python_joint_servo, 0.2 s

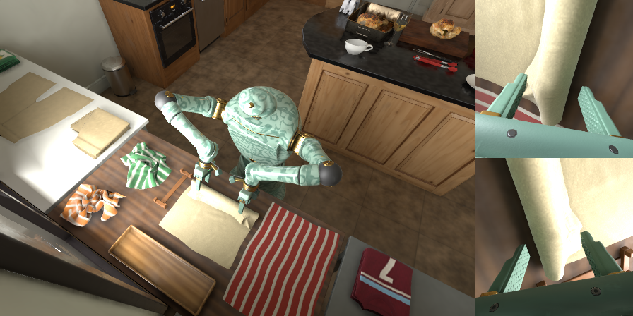R joints 151 29 -119 124 -108 76 -21, 520 -109 862, 35 0 -94, 94 0 35, 68. L joints 150 31 -120 126 -110 77 -23, 517 122 857, 34 0 -94, -94 1 -34, 68. Torso joints 117. Base. Camera 965 317 1920, -51 -27 -81, -49 87 2
right.servo_j([2.627, 0.507, -2.079, 2.172, -1.892, 1.333, -0.364])
right.gripper.move(0.068)
left.servo_j([2.618, 0.547, -2.086, 2.198, -1.914, 1.347, -0.393])
left.gripper.move(0.068)
torso.move(0.117)
base.move(0.000, 0.000, 0.000)

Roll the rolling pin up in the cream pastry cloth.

right.servo_j([2.591, 0.496, -2.098, 2.158, -1.929, 1.309, -0.344])
left.servo_j([2.581, 0.539, -2.105, 2.184, -1.952, 1.324, -0.374])
base.move(0.000, 0.000, -0.001)
